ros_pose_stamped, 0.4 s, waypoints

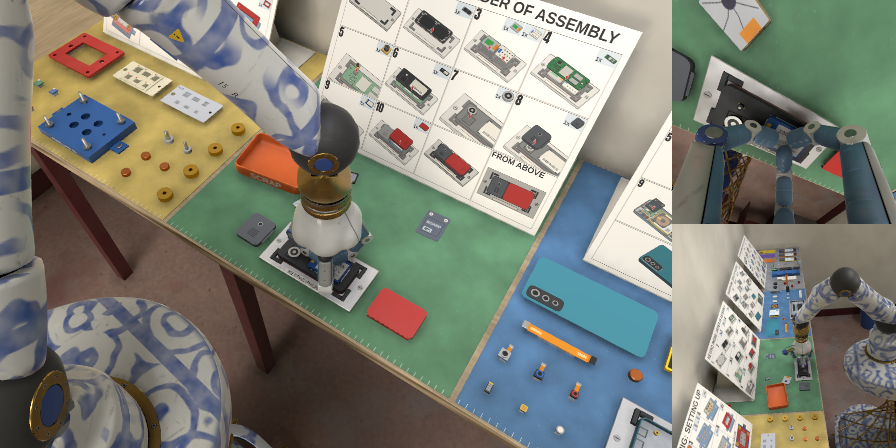R 421 -9 18, 0 0 -100, 11 -99 0, 10, tips 0 -15 129, 10 6 129, -11 7 129. Base. Camera 141 -272 647, 44 39 -81, 65 -76 -1
pose: {position: {x: 0.4213, y: -0.0088, z: 0.0185}, orientation: {x: -0.998, y: -0.057, z: -0.002, w: 0.002}}
gripper: {position: 0.0103}
thumb: {thumb_x: 0.0000, thumb_y: -0.0147, thumb_z: 0.1292}
index: {index_x: 0.0104, index_y: 0.0058, index_z: 0.1290}
middle: {middle_x: -0.0111, middle_y: 0.0065, middle_z: 0.1289}
base: {forward: 0.0000, left: 0.0000, turn_left: 0.000}

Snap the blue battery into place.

pose: {position: {x: 0.4210, y: -0.0061, z: 0.0271}, orientation: {x: -0.998, y: -0.057, z: -0.001, w: 0.001}}
gripper: {position: 0.0108}
thumb: {thumb_x: 0.0000, thumb_y: -0.0168, thumb_z: 0.1324}
index: {index_x: 0.0126, index_y: 0.0070, index_z: 0.1316}
middle: {middle_x: -0.0131, middle_y: 0.0075, middle_z: 0.1318}
base: {forward: 0.0002, left: -0.0002, turn_left: 0.000}
